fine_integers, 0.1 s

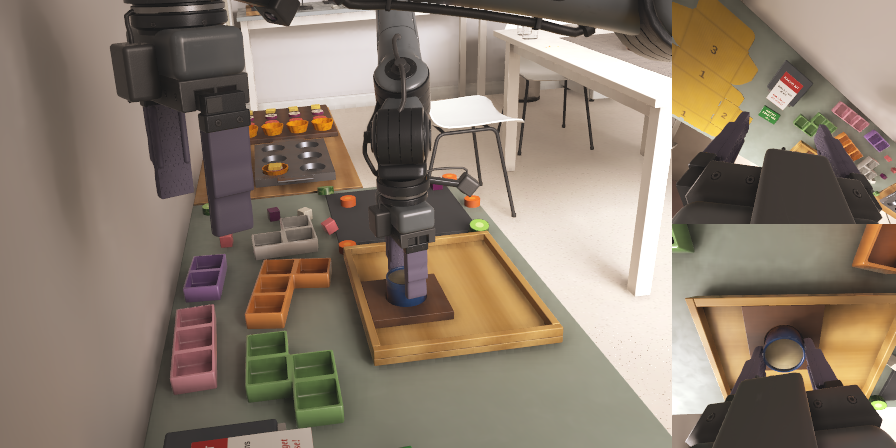R 88 -83 54, -2 -1 -100, -9 -100 1, 55. L 394 187 337, 5 4 -100, 22 -98 -3, 94. Base. Camera 462 658 517, -32 -86 -41, -93 37 -7
8832,-8270,5432,31261,-1462,-288,5463,39364,18662,33687,-30858,-3357,-802,9400,0,0,0

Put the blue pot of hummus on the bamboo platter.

8834,-8262,4993,31274,-1463,-280,5301,39369,18665,33692,-30860,-3358,-804,9400,-21,-11,-1
